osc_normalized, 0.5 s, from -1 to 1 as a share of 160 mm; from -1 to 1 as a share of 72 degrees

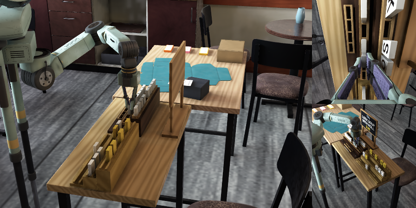R 609 -147 101, 0 0 -100, 91 -41 0, 11. Base. Camera 438 -1716 852, 16 89 -43, 98 -18 0

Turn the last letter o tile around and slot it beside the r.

[0.000, 0.000, -0.052, 0.000, 0.000, 0.000, 0.85, 0.000, 0.000, 0.000]
